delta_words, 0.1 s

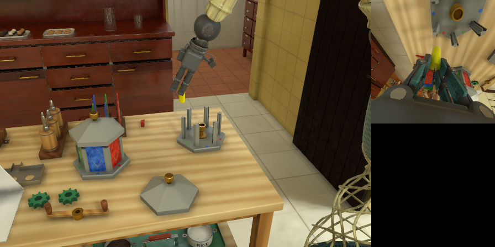R -25 442 1036, -40 91 6, -12 1 -99, 21. Camera 641, 0 50 87, 100 0 0

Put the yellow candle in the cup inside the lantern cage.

R right 42 up 17 near 24 ccw 1 close 5
